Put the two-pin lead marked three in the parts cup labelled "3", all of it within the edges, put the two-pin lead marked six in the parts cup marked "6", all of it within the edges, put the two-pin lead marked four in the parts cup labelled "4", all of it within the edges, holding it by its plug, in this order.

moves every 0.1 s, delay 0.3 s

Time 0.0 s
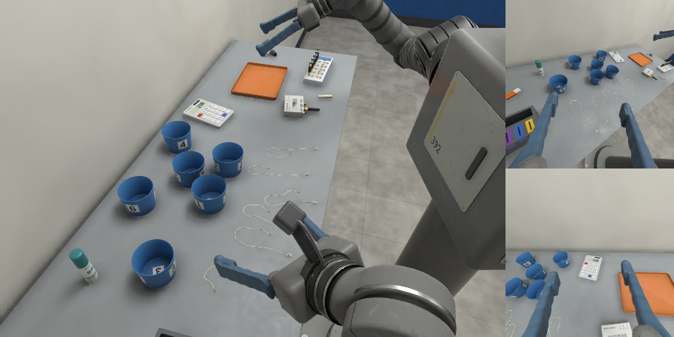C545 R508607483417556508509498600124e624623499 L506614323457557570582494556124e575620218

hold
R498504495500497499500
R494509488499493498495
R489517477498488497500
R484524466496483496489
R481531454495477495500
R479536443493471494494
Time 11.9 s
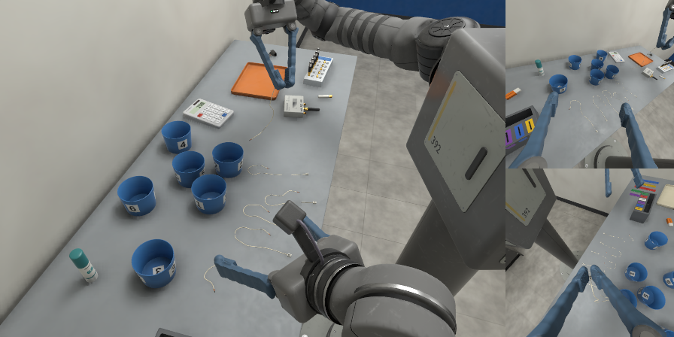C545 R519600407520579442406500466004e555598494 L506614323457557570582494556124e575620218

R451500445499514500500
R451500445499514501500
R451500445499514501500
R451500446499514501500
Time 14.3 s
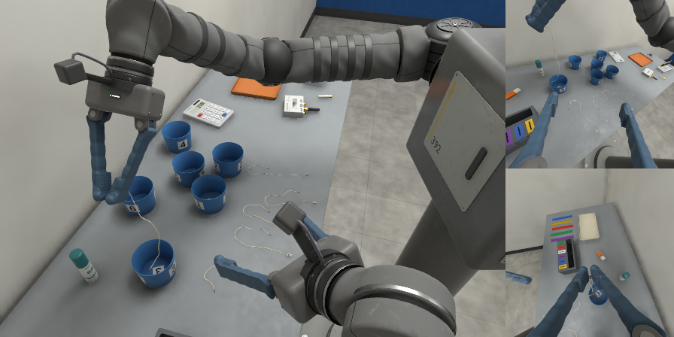C545 R451599329480577439405500531004e513592422 L506614323457557570582494556124e575620218

hold
hold
hold
hold
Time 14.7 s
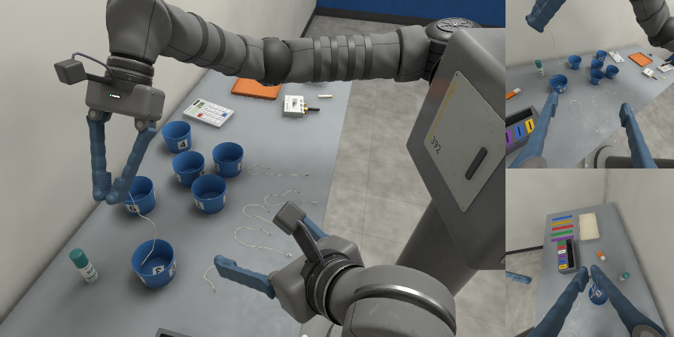C545 R451599329480577439405500531004e513592422 L506614323457557570582494556124e575620218

hold
hold
hold
hold
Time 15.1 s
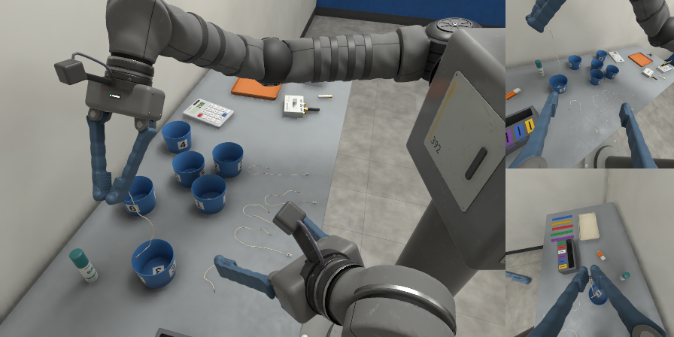C545 R451599329480577439405500531004e513592422 L506614323457557570582494556124e575620218

hold
hold
hold
hold
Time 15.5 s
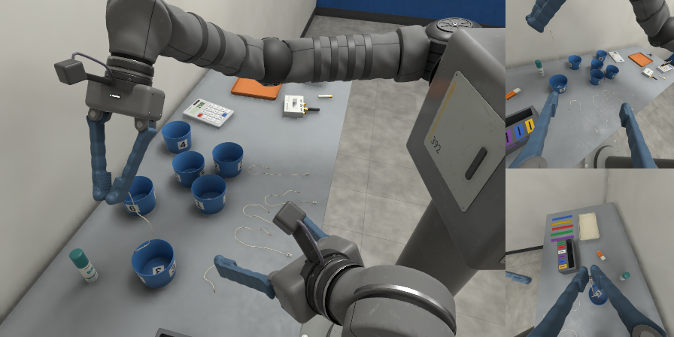C545 R451599329480577439405500531004e513592422 L506614323457557570582494556124e575620218

hold
hold
hold
hold
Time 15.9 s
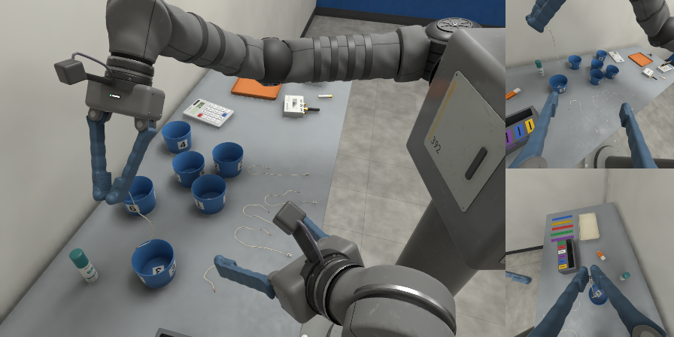C545 R451599329480577439405500531004e513592422 L506614323457557570582494556124e575620218

hold
hold
hold
hold
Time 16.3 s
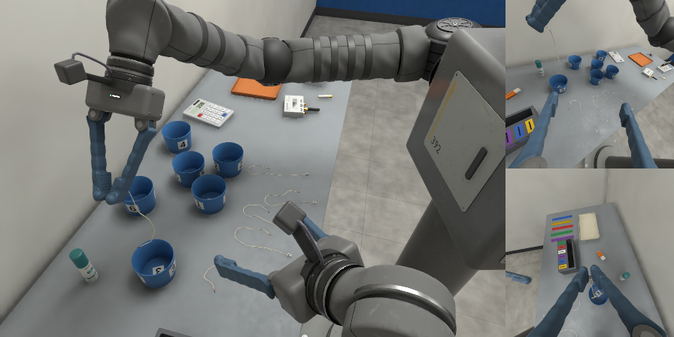C545 R451599329480577439405500531004e513592422 L506614323457557570582494556124e575620218

hold
hold
hold
hold
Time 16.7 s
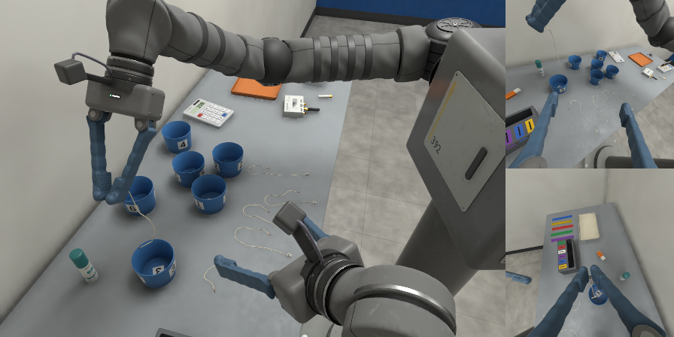C545 R451599329480577439405500531004e513592422 L506614323457557570582494556124e575620218

hold
hold
hold
hold
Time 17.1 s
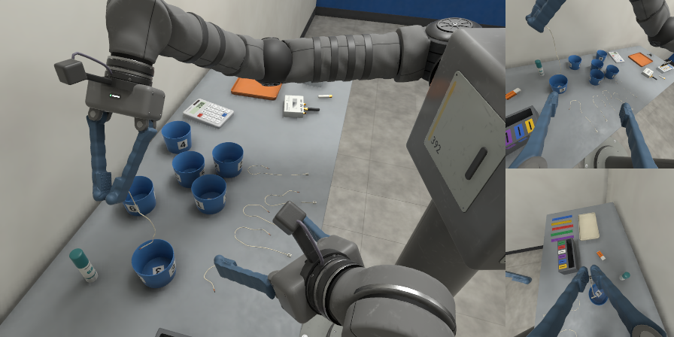C545 R451599329480577439405500531004e513592422 L506614323457557570582494556124e575620218

hold
R502502500
R504504501500500499500
R505507501
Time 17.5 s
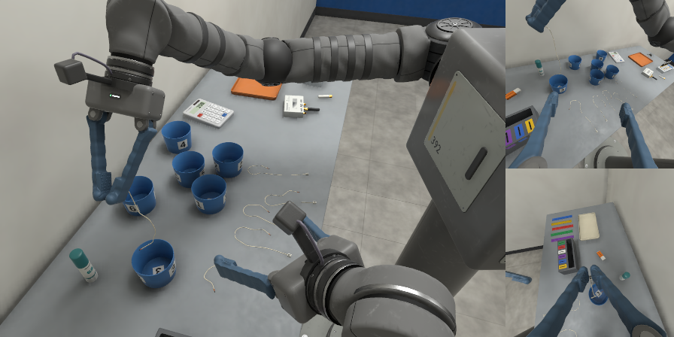C545 R451599329480577439405500531004e513592422 L506614323457557570582494556124e575620218

R504510502
R503512502
R502514503
R501516504
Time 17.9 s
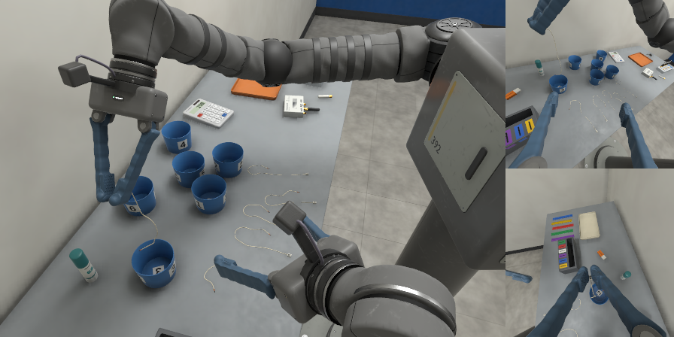C545 R452601330480577439405500531004e513593422 L506614323457557570582494556124e575620218

R499518505
R494521510
R488524513501500500500
R484527510502500499500
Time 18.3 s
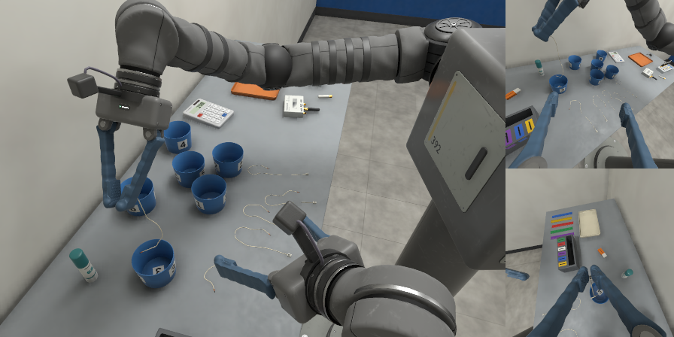C545 R453605331480577439405500531004e514596424 L506614323457557570582494556124e575620218

R482529501
R482530483502500499500e499506474
R483531468503500500500
R481532464503501500500
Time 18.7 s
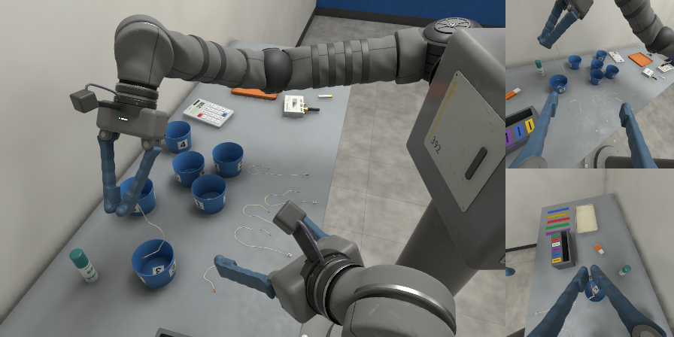C545 R449613334481578440405501531004e514600426 L506614323457557570582494556124e575620218

R479532469503501500500
R477533479503501500500
R477536487503501500500
R480543498503501500500
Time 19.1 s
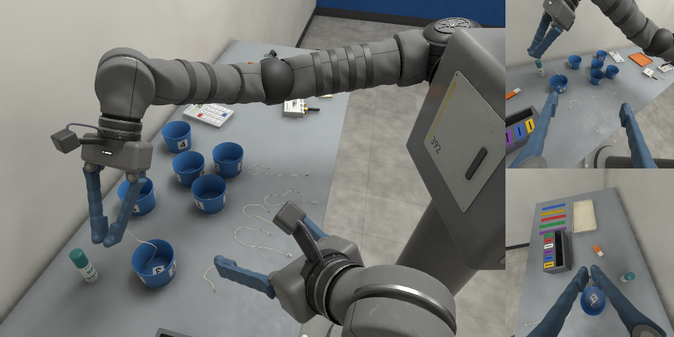C545 R443623325482580442405501531004e514600416 L506614323457557570582494556124e575620218

R484549508
R491548517502500500500
R497541522502500500500
R507531527e504530527
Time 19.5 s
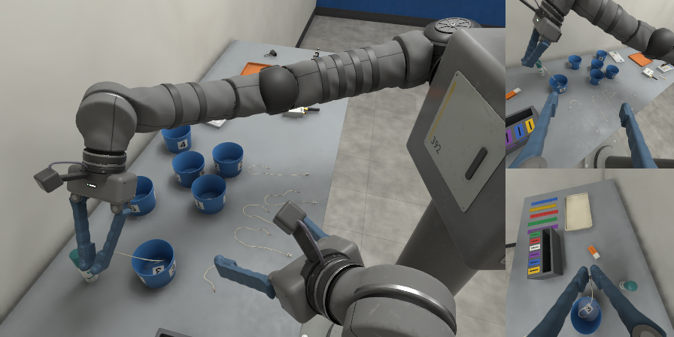C545 R437635321483581445405501531004e515599404 L506614323457557570582494556124e575620218

R518522529
R529516526
R537512520
R539510513
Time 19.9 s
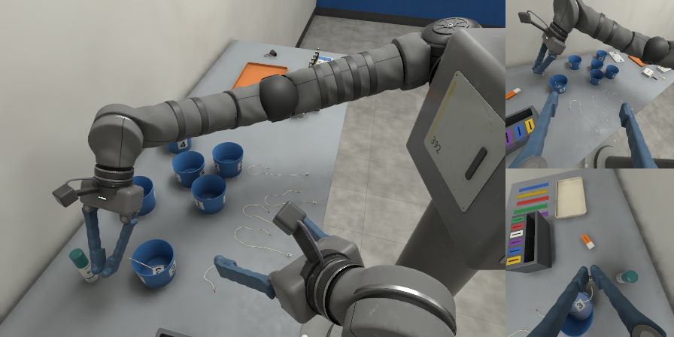C545 R436648328482583446405500531004e516606407 L506614323457557570582494556124e575620218

R536509509
R525512507
R515516506
R506522505
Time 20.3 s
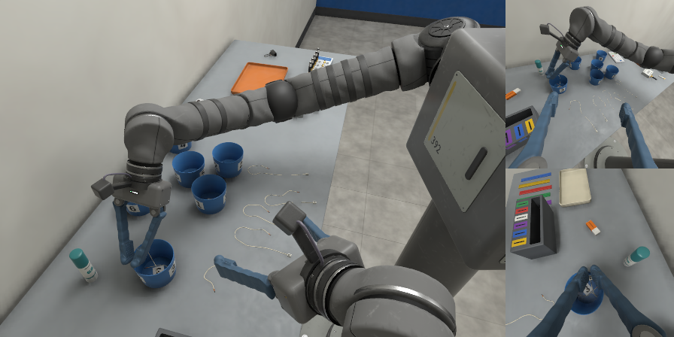C545 R447652335482582447405499532004e519617422 L506614323457557570582494556124e575620218

R503524504
R501519503
hold
hold
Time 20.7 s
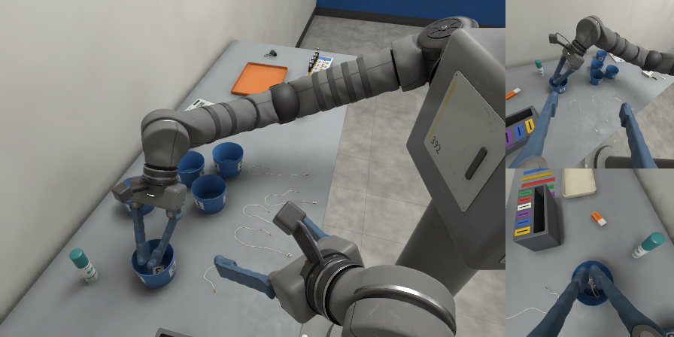C545 R452659337483583446405500531004e522623428 L506614323457557570582494556124e575620218

R500501500501500500500
hold
hold
hold
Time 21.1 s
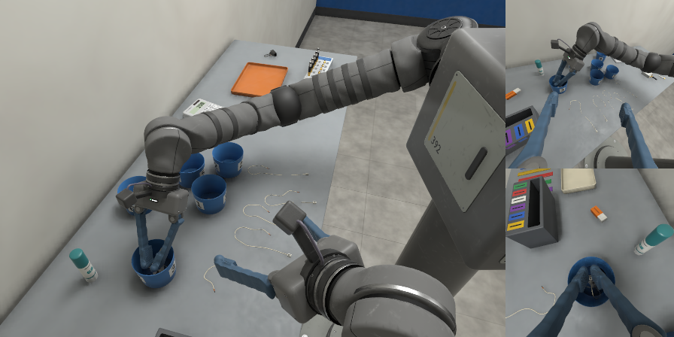C545 R452661337483583446405500531004e523625428 L506614323457557570582494556124e575620218

hold
hold
hold
hold
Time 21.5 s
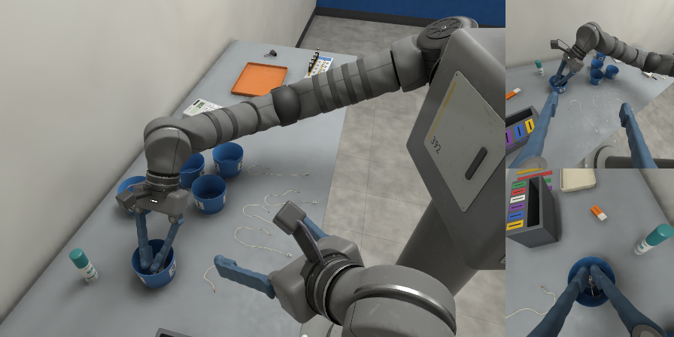C545 R452661337483583447405500531004e523624428 L506614323457557570582494556124e575620218

R500500500500500500513
hold
hold
hold
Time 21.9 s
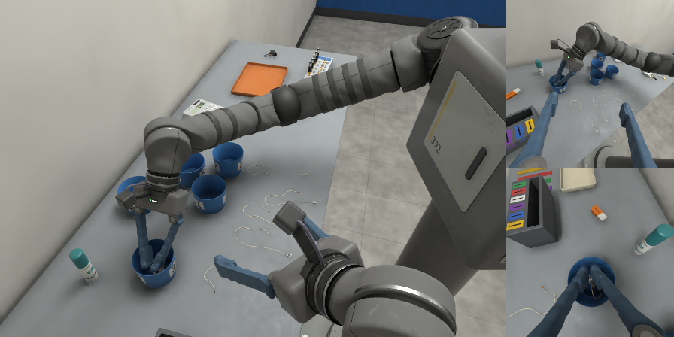C545 R452661337483583447405500531004e523624428 L506614323457557570582494556124e575620218

hold
hold
R500499500
R500492500
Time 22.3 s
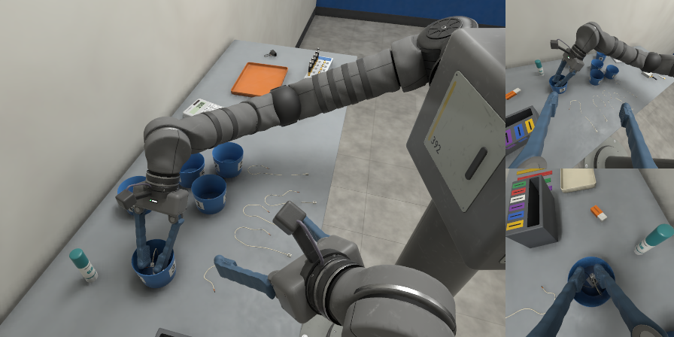C545 R452661337483583447405500531019e523624428 L506614323457557570582494556124e575620218

R500483500e497495500
R500475500
R500470500
R500464500
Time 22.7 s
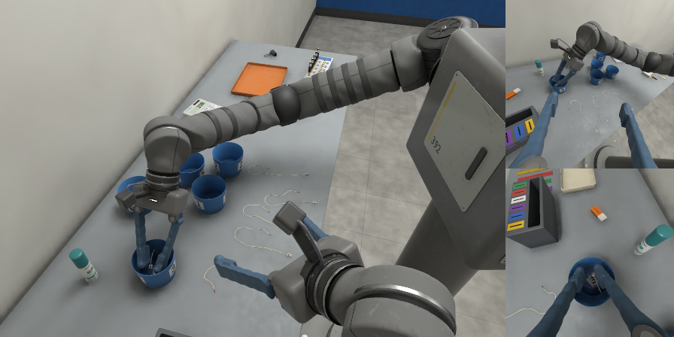C545 R452660337483583447405500531019e523624428 L506614323457557570582494556124e575620218

R500460500
R500463500
R500470500
R500481500
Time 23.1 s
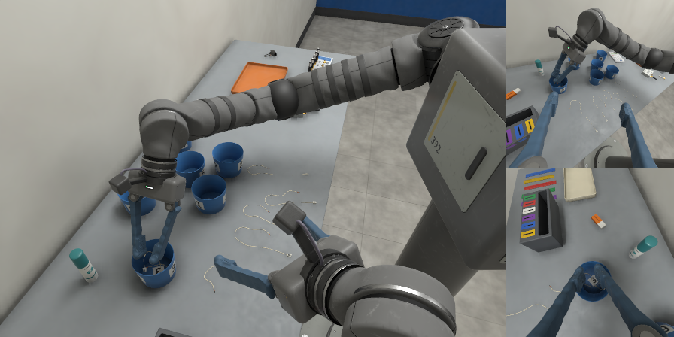C545 R452650337483583447405500531019e521620428 L506614323457557570582494556124e575620218

hold
hold
hold
hold
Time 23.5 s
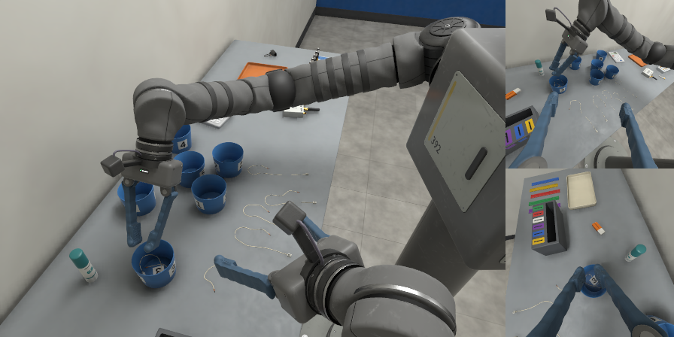C545 R452641337483583447405500531019e519614429 L506614323457557570582494556124e575620218

R508501507499496500500
R517501514499492500503
R529502525499486500500e509509529
R537502531500481500505e511508535
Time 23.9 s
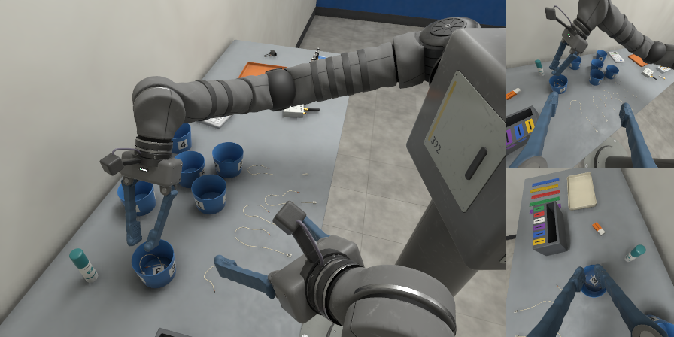C545 R452641337483583447405500531019e518613429 L506614323457557570582494556124e575620218

R543504536500478499500
R546503538500476499503
R547503538499475499500
R547503538499475499500
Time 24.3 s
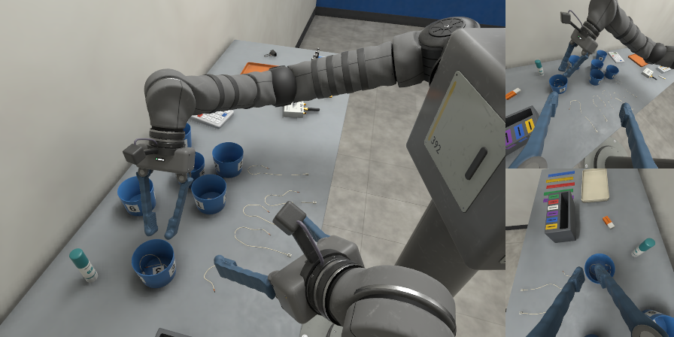C545 R461641345491583444401500516024e521616437 L506614323457557570582494556124e575620218

R547504538499475499500
R547503539500475499504
R547503539500475499500e516496533
R546503539500475498500
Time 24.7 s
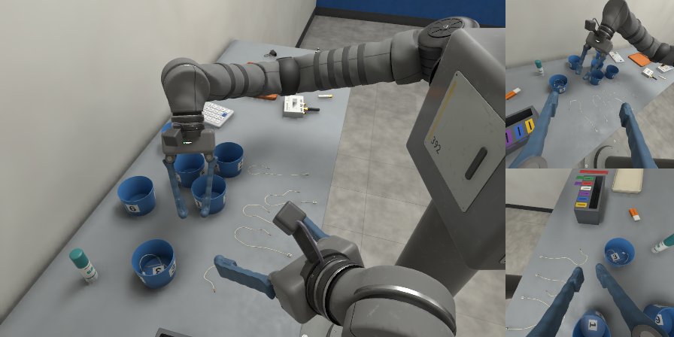C545 R476642358506582443401500490025e525617450 L506614323457557570582494556124e575620218

R546503539500475498500
R546503539500475498504
R547503539499475499500
R548504540499475499500
